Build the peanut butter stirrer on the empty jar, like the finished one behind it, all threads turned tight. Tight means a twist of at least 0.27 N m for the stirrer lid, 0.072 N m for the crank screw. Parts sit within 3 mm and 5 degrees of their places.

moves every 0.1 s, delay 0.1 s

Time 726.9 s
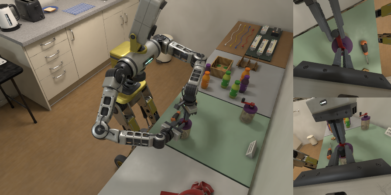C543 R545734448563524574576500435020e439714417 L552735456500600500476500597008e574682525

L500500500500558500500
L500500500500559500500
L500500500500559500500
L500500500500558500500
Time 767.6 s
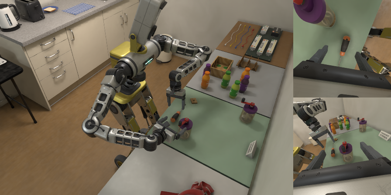C543 R534721436563524574576500435110e430703415 L543745491510596473417523550099e589686555

L500477501487499496500
L500489500493500498500
L500497499498500499500
hold
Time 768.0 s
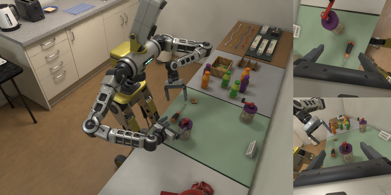C543 R534721436563524574576500435110e430703415 L542733492517586453418539542110e591683561

hold
hold
hold
hold
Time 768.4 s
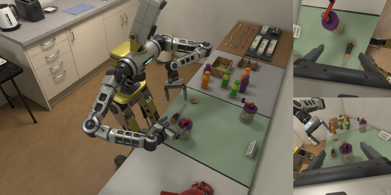C543 R534721436563524574576500435110e430703415 L542733492518587453418539541110e590683561

hold
hold
hold
hold
